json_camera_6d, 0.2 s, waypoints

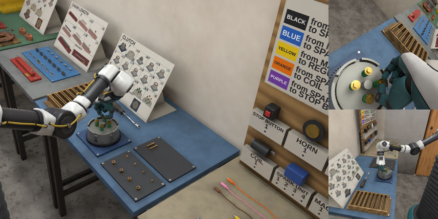R -254 35 1509, -1 85 53, -80 -33 50, 2, tips 18 34 107, 18 59 110, 6 44 74, -10 40 66, -21 38 60. Base. Camera 1852, 7 -82 -57
{"arm": {"position": [-0.254, 0.035, 1.509], "rotation": [-0.599, 0.416, -0.684, -0.800, -0.327, 0.502], "gripper": 0.002, "thumb": [0.018, 0.034, 0.107], "index": [0.018, 0.059, 0.110], "middle": [0.006, 0.044, 0.074], "ring": [-0.010, 0.040, 0.066], "little": [-0.021, 0.038, 0.060]}, "base": [0.000, 0.000, 0.000]}

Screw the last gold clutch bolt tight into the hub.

{"arm": {"position": [-0.254, 0.034, 1.510], "rotation": [-0.381, 0.502, -0.777, -0.925, -0.218, 0.313], "gripper": 0.001, "thumb": [0.019, 0.044, 0.101], "index": [0.020, 0.048, 0.102], "middle": [0.006, 0.044, 0.071], "ring": [-0.010, 0.041, 0.063], "little": [-0.020, 0.038, 0.057]}, "base": [0.000, 0.000, 0.000]}
